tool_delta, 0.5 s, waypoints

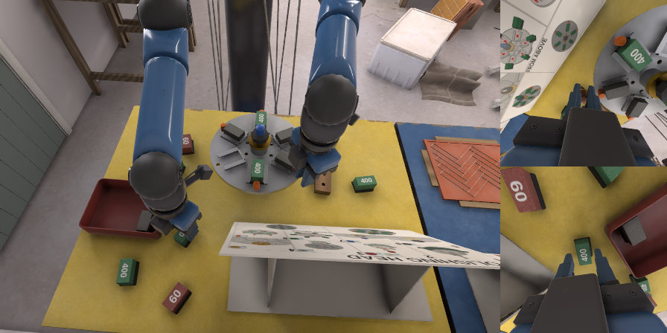R -142 595 226, 0 100 0, -86 0 51, 41. L 125 518 314, 0 100 0, -44 0 90, 14. Base. Camera 645, 1 84 55, 100 -1 0

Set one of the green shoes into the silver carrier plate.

R501501526 L500500500500500500486 B500500500
